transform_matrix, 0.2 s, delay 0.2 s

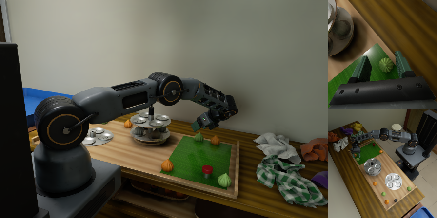R 632 -265 89, 35 61 -71, 86 -50 0, 57. Base. Camera -344 -404 466, 91 30 -30, 33 -94 7
matrix: 0.358 0.865 0.352 0.632 0.613 -0.502 0.610 -0.265 0.704 -0.003 -0.710 0.089; gripper: 0.057
base: 0.000 0.000 0.000

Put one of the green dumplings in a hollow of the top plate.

matrix: 0.357 0.863 0.356 0.632 0.613 -0.504 0.608 -0.265 0.705 0.001 -0.709 0.081
